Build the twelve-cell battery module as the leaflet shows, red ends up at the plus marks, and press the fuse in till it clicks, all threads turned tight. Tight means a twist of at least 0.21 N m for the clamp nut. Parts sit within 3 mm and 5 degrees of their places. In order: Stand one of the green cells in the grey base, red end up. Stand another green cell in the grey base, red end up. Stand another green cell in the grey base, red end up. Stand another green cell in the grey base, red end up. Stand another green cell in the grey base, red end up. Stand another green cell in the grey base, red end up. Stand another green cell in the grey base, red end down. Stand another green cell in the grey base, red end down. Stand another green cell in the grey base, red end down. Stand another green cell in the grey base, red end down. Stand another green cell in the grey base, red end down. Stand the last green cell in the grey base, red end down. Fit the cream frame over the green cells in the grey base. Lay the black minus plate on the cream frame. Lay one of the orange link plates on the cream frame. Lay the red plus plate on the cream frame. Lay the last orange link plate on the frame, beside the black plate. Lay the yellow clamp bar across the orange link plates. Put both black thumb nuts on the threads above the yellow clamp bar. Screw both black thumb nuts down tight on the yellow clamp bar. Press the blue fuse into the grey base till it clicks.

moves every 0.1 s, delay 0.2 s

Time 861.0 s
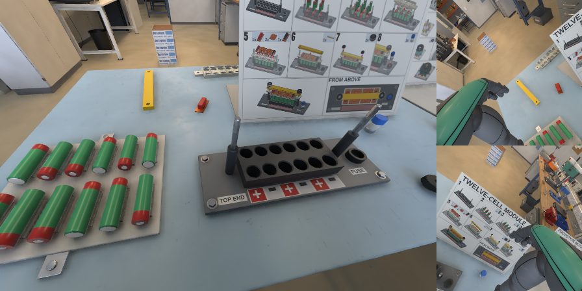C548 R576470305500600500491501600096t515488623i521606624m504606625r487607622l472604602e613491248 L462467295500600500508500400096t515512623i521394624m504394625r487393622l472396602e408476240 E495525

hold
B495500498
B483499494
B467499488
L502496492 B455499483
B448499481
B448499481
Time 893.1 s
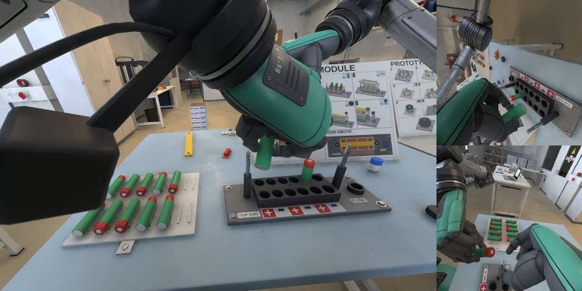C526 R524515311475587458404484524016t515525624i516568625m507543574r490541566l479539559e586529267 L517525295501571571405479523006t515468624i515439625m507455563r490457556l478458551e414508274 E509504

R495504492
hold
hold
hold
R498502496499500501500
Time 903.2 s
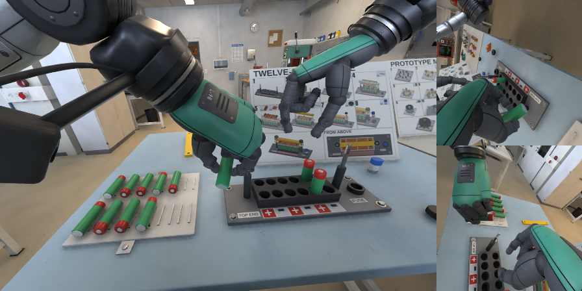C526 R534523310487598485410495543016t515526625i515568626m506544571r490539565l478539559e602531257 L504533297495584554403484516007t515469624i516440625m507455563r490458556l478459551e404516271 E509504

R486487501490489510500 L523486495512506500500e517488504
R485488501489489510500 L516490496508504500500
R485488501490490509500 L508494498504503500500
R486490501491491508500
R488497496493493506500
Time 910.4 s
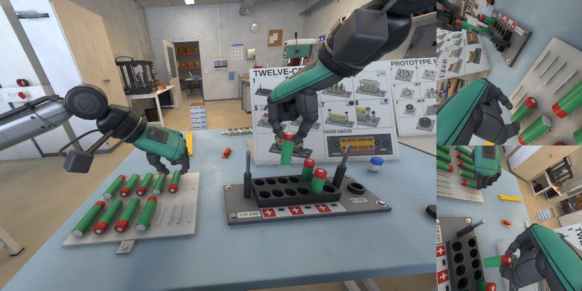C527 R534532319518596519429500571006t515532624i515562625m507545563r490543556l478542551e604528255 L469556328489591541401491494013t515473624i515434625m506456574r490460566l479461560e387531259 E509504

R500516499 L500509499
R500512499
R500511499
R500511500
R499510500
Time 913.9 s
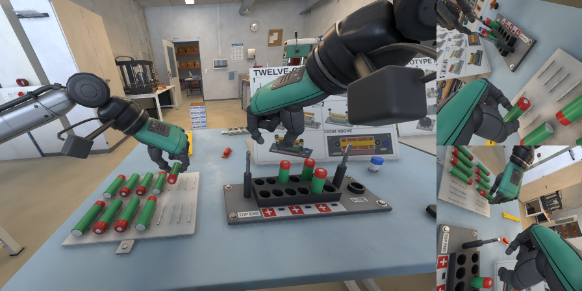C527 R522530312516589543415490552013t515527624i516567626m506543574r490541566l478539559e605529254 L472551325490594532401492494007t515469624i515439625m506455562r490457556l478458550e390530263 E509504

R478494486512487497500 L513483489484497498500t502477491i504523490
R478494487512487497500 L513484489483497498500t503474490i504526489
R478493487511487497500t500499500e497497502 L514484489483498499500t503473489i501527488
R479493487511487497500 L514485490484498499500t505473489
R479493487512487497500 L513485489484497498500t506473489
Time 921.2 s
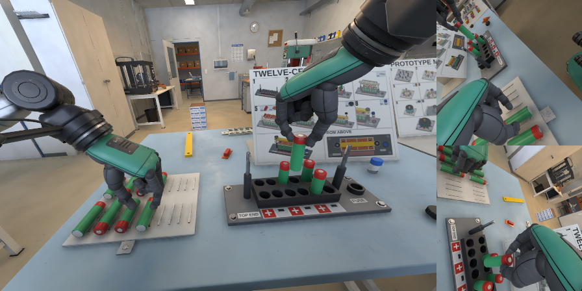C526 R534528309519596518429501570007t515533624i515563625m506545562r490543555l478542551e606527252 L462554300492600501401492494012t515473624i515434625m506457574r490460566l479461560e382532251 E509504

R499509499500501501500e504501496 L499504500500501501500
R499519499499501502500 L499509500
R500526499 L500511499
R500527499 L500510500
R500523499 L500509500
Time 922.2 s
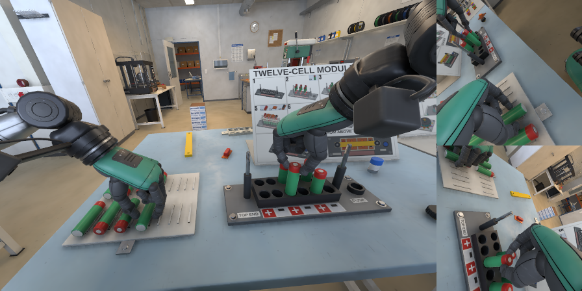C526 R534543309518597518430500571007t515533624i515563625m506545562r490543555l478542551e611534249 L462560300491600501401491495012t515473624i515434625m506457574r490460566l479461560e381534250 E509504

hold
R499501499 Li500499501
hold
Rt501508498i501493498 Lt500496500i500504500
Rt501500500i500499500 Li500505500
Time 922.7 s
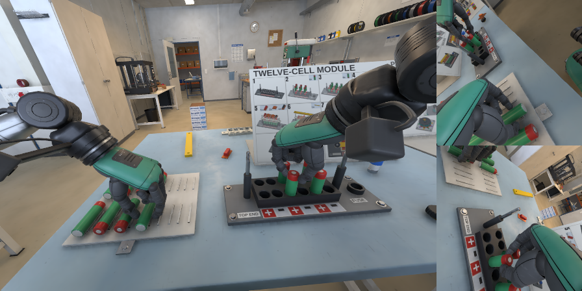C526 R534547309518597518430500571007t515533624i515563625m506545562r490543555l478542551e611536248 L462560300491600501401491495012t515473624i515435625m506457574r490460566l479461560e381534250 E509504

Rt500499500i500501500 Lt500496500i500506500
Rt500499500i500501500 Lt501500500i500501500
Rt500499500i500502500 Lt501490497i502511496m500500499r500500498l500500499
R500500500i500501500 Lt502479493i503520492m500500497r500500497l501500497
Lt503472489i505526488
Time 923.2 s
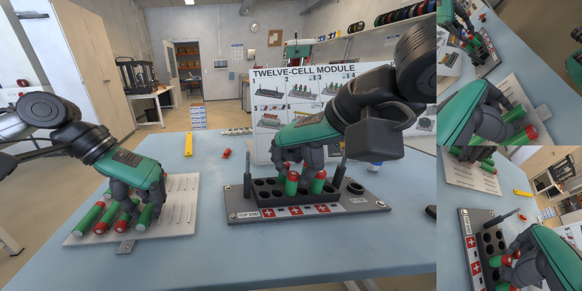C526 R534547309518597518430500571010t515531624i515565625m506545562r490543555l478542551e611536248 L462560300491600501401491495009t515471624i515437626m506457574r490460566l479461560e381534250 E509504

Ri500499500 Lm500500497r500500497l501499497
Ri500498500 Li505526489m500500497r500500497l501500497
Lm500500497r500500497
Lm500500497r500500497l500500498
hold
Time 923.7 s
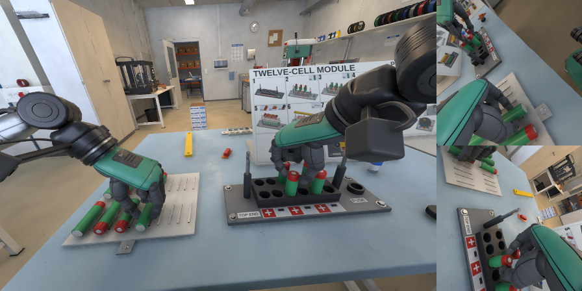C526 R534547309518597518430500571010t515530624i515565625m506545562r490543555l478542551e611536248 L462561300491600501401491495006t515469624i516439625m507456570r490460562l479460556e381534250 E509504

Lm500500497r500499497l500500498
Rt500495500i500503500m500500501r500499501l500500501
Rt500494500i500505500m500499505r500498504l500498504 Lm500500497l500499498
Rt500494500i500505500m500497506l500499503
Rm500499505r500498506l501498505 Lm500499498r499499499
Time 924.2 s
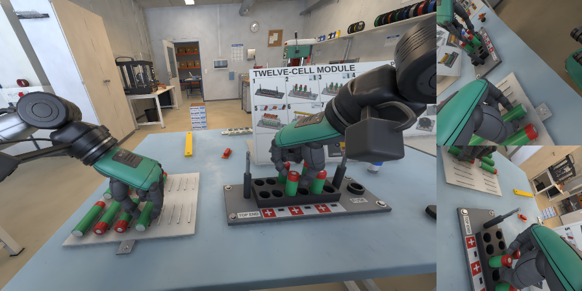C526 R534547309518597518430500571013t515528624i515566625m506545563r490543556l478542551e611536248 L462561300491600501401491495006t515468624i515439625m507456566r491459558l479460553e381534250 E509504

Rm500498504r500499504l501500503
Ri500501500m500499504l500500503 Lm500499498l500499499
Rr500500502l500500502 Lr500499499
Rm500500502r500500502
Rm500501502r500500502
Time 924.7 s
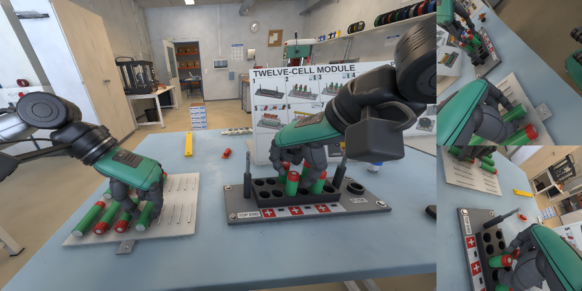C526 R534547309518597518430500571018t515523624i515571625m506542571r490541563l478540557e611536248 L462561300491600501401491495006t515468624i515439625m507455563r490459557l478459551e381534250 E509504

Rr500500502l501500501
hold
R500493500m500501501 L501494500
R500483500m500501501l500499501 L503484499501501500500
R499472500499498501500 L511475498504502500500
R498465500497496504500 L522472496509505500500e509488513
R496467501494493506500i500499500e491487508 L533473494513507501500e513485518
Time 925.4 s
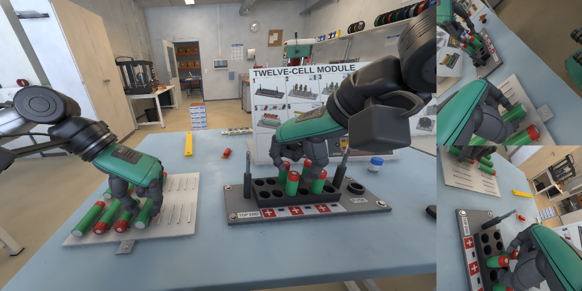C527 R534544309518597518430500571019t515523624i515571625m506543574r490540566l479540559e611534249 L462557300491600501401491495006t515468624i515439625m507455562r490458556l478458551e381533251 E509504

R496477502491491508500 L538476493515507501500e516487520
R495484502490490509500 L540478493516508501500e517486520
R494487502489489510500 L540480493516508501500e520484520
R494487502489489510500t501503500i500498500 L539480493516508501500
R495487502490490510500t501507499i501494499m500500499r500500499l500501499 L539479493516508500500
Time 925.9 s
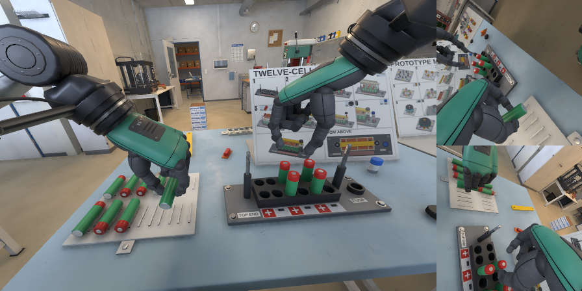C527 R532530309505600507421500561019t515523624i515571625m506543574r490540566l479539560e606530253 L479544298491596526401489505007t515468624i515439625m507455562r490458556l478458551e389526261 E509504

R494487502490490510500t500502500i500499500m500500501r500500501l501500500 L539480493516509500500
R494487502490489509500t500498500m500500501 L540480493516509500500
R494488503489489509500m500500501r500500501l500500501 L539480493516508500500e529478512
R494488503489490510500t500498500 L537481493515508500500
R494487502490490510500 L531484494513507500500
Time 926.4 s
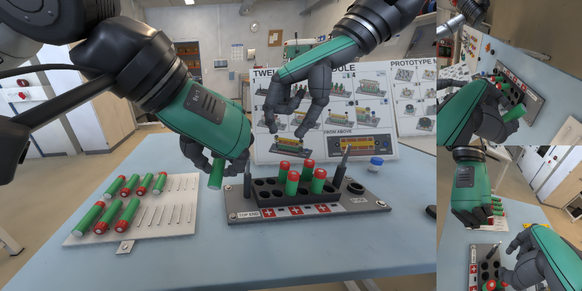C526 R528523310487598486410495544015t515526624i516569625m506543574r490540566l479539560e599530259 L501533296495584554403484517006t515468624i515439625m507455562r490458556l478458551e403517271 E509504

R493487502490489509500 L524488496510505500500
R493488502490489509500 L514492498507503500500
R493489502490490509500 L505497499
R493493499492492507500
R493501493495495505500
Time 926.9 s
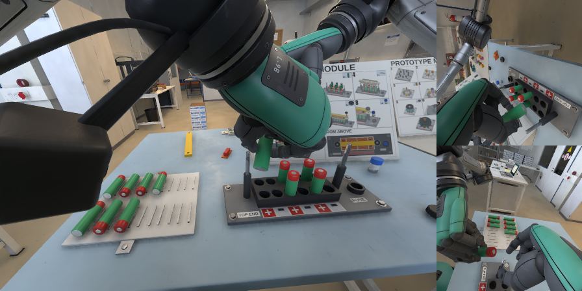C527 R524516310476590463405486527017t515524624i515569625m506543574r490540566l478539560e588529266 L517525294501571571405478523006t515468624i515439625m507455562r490458556l478458551e415509275 E509504

R495504492497497503500
hold
R499500499
hold
L500499500
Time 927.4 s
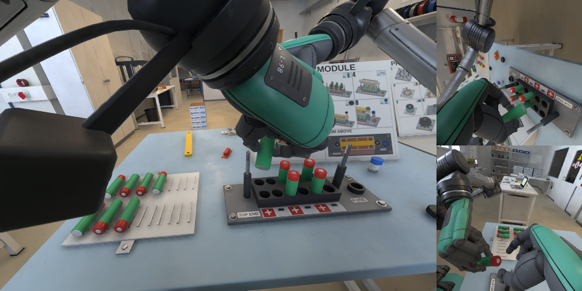C527 R521515308472584453404480520017t515524624i515569625m506543574r490540566l478539560e585531268 L517525294501570571405479523006t515468624i515439625m507455562r490458556l478458551e415509275 E509504

R499502497499501500500
R498505493499501501500
R497507491499501501500
R497507491
R497507492
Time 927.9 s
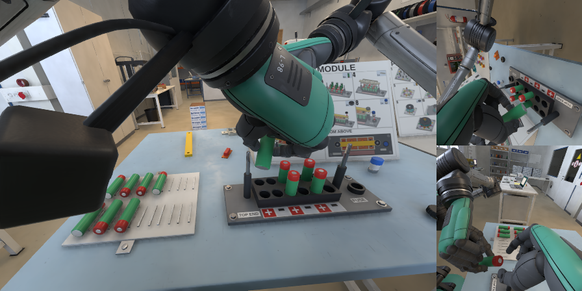C527 R520516306472583452404479521017t515524624i515569625m506543574r490540566l478539560e586533267 L517524294501570571405479523006t515468624i515439625m507455562r490458556l478458551e415509275 E509504

R497506492
R498504494
hold
hold
R500500500t500502500i500498500
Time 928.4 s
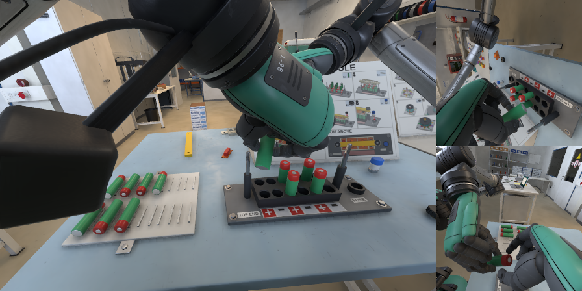C527 R519519302471583452405479522017t515524624i515569625m506543574r490540566l478539560e589537266 L517524294501570571405479523006t515468624i515439625m507455562r490458556l478458551e415509275 E509504

Rt500505500i500496500e502498498
hold
Rt500504500i500496500
Rt500504500i500496500
Ri500496500
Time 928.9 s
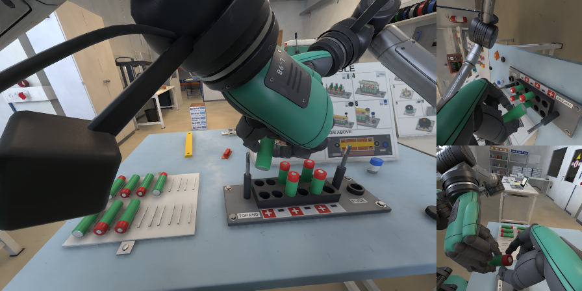C526 R519520302471583452405479522011t515529624i516566625m506543574r490540566l478539560e590537266 L517525295501570571405479523006t515468624i515439625m507455562r490458556l478458551e415509275 E509504

Rt500503500i499500500
Rt500502499i500496499r500500499l500500499
Rt501509498i502489497m500500497r500500497l501500498
Rt502514495i503483494l501500497
Rt501516495i502483494m500500497r500500497
Rt501516495m500500497r500500497l501500497
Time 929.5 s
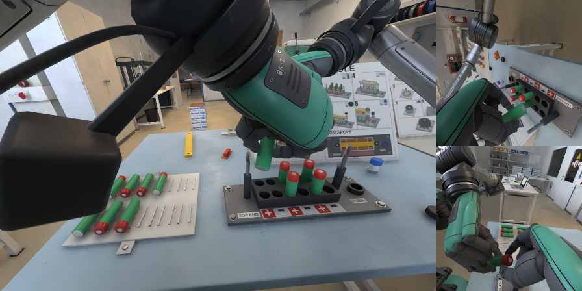C526 R519520302471583452405479522007t515531624i515563625m506543574r490540565l479539559e590537266 L517525295501570571405479523006t515468624i515439625m507455562r490458556l478458551e415509275 E509504

Rm500500497r500500497
Ri503484495m500500497r500500497l500500498
Rm500500497r500500497l500500498
Lt502480493i504520492r500499500
Rm500500497r500501497l500501498 Lt500493498i501507498
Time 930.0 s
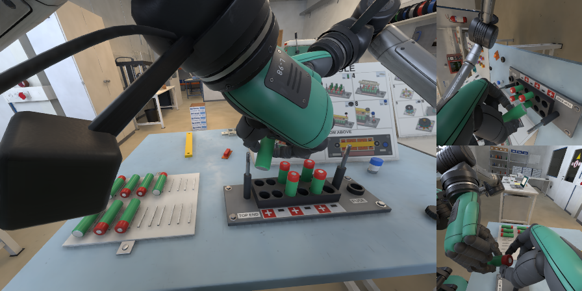C526 R519520302471583452405479522006t515532624i515562625m507544569r490540561l479539555e590537266 L517525295501570571405479523006t515468624i515439625m507455562r490458556l478458551e415509275 E509504

Lt500501500i499500500r500501500
Rm500500497l500501498 Lt500501500i499499500r500501500
Lt500502500i500499500
Rt502516495m500501498r499501499l500501499 Lt500502500i500498500
Lt500505500i500495500m500500502r500500501l500501501
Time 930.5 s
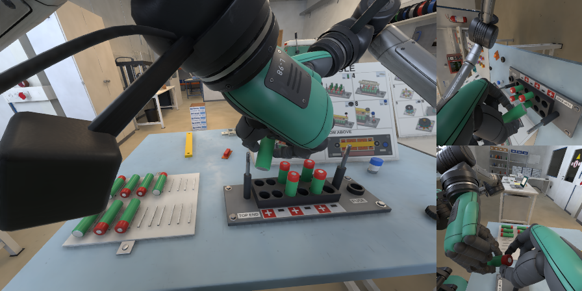C526 R519520303471583452405479522006t515532624i516562625m507544565r491541557l479540552e590537266 L517525295501570571405479523009t515470624i515437626m507455562r490458556l478458551e415509275 E509504

Lt500506500i500492499m500503504r500502503
Rr500502499 Li500494499m500502507r500501506l501502505
Lm499501508r500501504l501501504
R500499500500501500500 Li500500501r500500503l501502504
R500496501502503498500 Li500501501m500499505r500500502l500500504
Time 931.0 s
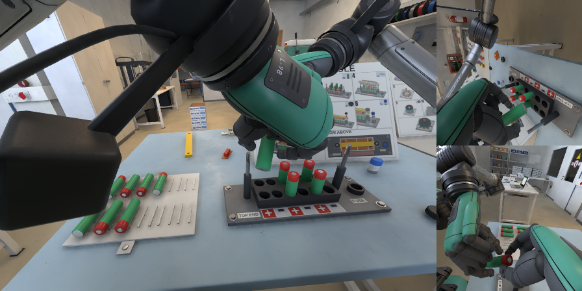C526 R519520302471583452405479522007t515532624i516562625m507545563r490542556l478541551e590537266 L517525295501570571405479523018t515476624i515429625m507457566r490460559l478460553e415509275 E509504

R500493503505505496500 L499499498m500500502r500500502l500500504
R500491504508507493500 L495493493498499500500m500499502r500500502
R500490506510509491500 L489490491496498500500t501501501i500501500r500500503
R500491506510510490500 L478498502491496499500t501500501
R499494506510510490500 L467511516487493499500t500499501
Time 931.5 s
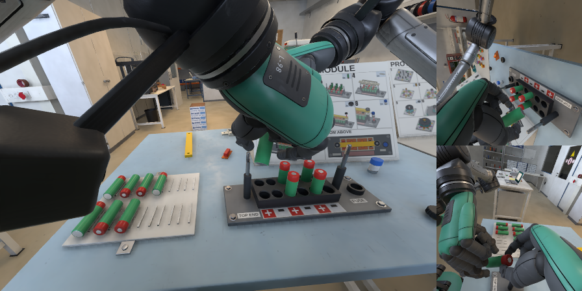C526 R519518304473587459405483527007t515532624i516562625m507545563r490543556l478541551e591534265 L516524293501571570405479523019t515477624i515429626m506457573r490460564l478461559e414509275 E509504

R499497507511510490500 L461519525485492499500t500498500i500501500e470522491
R499499508511511490500 L460520527484492499500i500502500e473520489
R500500506511511490500e505488495 L460520526484492499500t500498500
R500503506511510490500e505487494 L461521527484492500500t500498500
R500504506511510490500e505490494 L461520527484492500500
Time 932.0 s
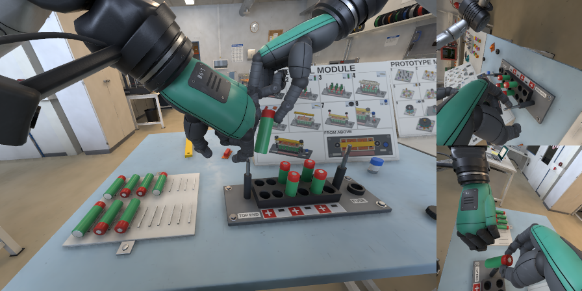C527 R519516309485597482410494543007t515532624i516562625m507545563r490543556l478541551e592526263 L499529301496585552402486515018t515476625i516430626m506456574r490460566l479461560e402517270 E509504

R500508506511510490500 L460521526484492499500t500498499i500502499
R499511507511510490500 L460522527485492499500t500499500
R499512507510510490500 L461521528485492500500t500499500
R499514507510510490500 L461520526485492500500t500494499i500505499m500500499r500500499l500500499
R500515506510510491500 L464520524486493500500t499499500i499500501m500501500r499500500l501500500
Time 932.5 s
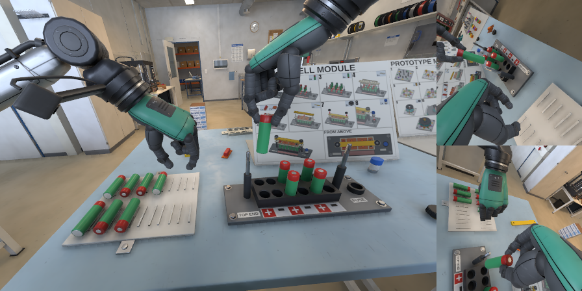C527 R520520313502600504419500559007t515532624i516562625m507545563r490543556l478541551e595522261 L477542314492597523400491504014t515473624i516433625m506456574r490460566l479461560e393526265 E509504

R500514505508508493500 L475519517490495500500t500495499i500503500
R500510503506505495500t503517495 L487518509495497500500t500503501i500498501m500500501r500500501l500500501
R500505501503502497500 L495510503t500502500i500499500
L498502500
L500499500
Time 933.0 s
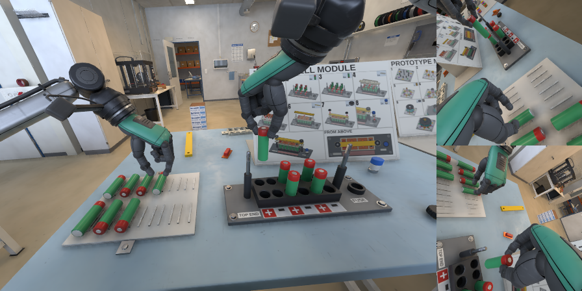C527 R520527317519597518429501571007t515532624i516562625m507545563r490543556l478541551e596521260 L461553324492600501400492495009t515470624i516435625m506457574r490460566l479461560e392531264 E509504

hold
L501501499
R500502501498500502500 L500505499500499501500
R500506501497500504500 L500509499
R501516501497500504500 L500511499e498500498
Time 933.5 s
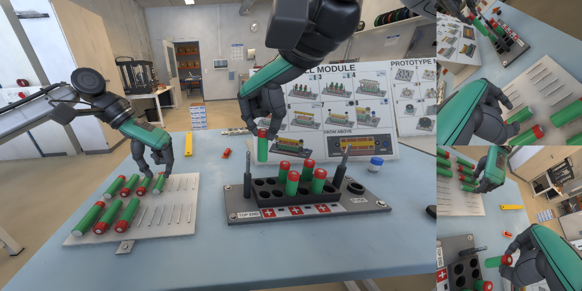C527 R520528317520596518430501571006t516532624i516562625m507545563r490543556l478541551e595521260 L461554324492600501400492495013t515472624i516433625m506457574r490460566l478461560e391532264 E509504

R501525500 L500510499
R501528499499500501500 L500509499
R500526499e508511496 L500509500
R500520500 L500505500
R500515500
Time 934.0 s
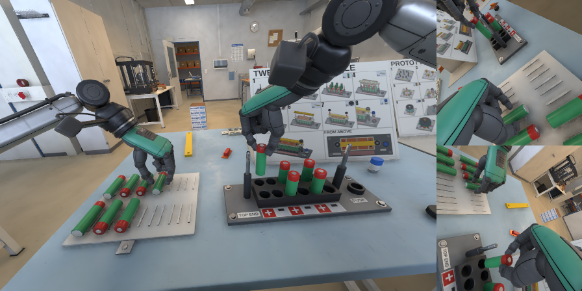C526 R520538318515598514430501571006t516532624i516562625m507545563r490543556l478541551e598527259 L461559324491600501401491494013t515472624i516433625m506457574r490460566l478461560e390533263 E509504

R500512500
R500512499 Li499499500
R500508499
hold
hold
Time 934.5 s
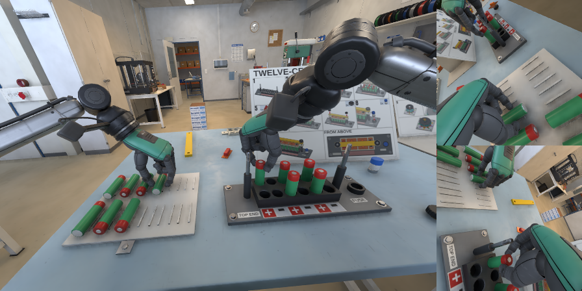C526 R520547318515598514430501571006t516532624i516562625m507545563r490543556l478541551e601531258 L461560324491600501401491494012t515472624i515434625m506457574r490460566l478461560e390533263 E509504

Rt500512496i501488496 Lt500498500i500501500
Rt500504499i500496499 Lt500496500i500504500
Rt500499500i500501500
Rt500499500 Lt500501500i500504500
Rt500498500i500502500 Li501504500
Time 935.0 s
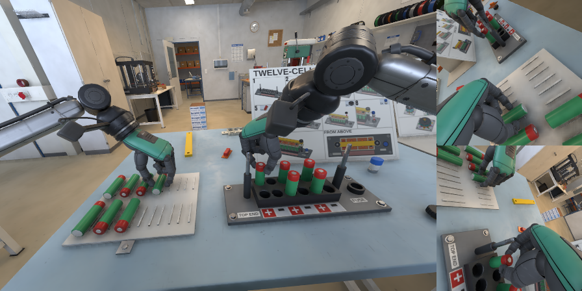C526 R520547318515598514430500571008t516531624i515563625m507545563r490543556l478541551e601531258 L461560324491600501401491494010t515471624i515436625m506457574r490460566l478461560e390533263 E509504

Rt500498500i500502500 Lt500495499i500504499l501500499
Rt500497500i500502500 Lt501483495i502514495m500500497r500500497l501500498
Rm500499502r500499502l500499502 Lt503473491i504522491l501500497
Rm500499506r500498504 Lt503472489i505525489m500500497r500500497
Rm500498507r500496505l501498505 Lm500500497r500500497l501500497
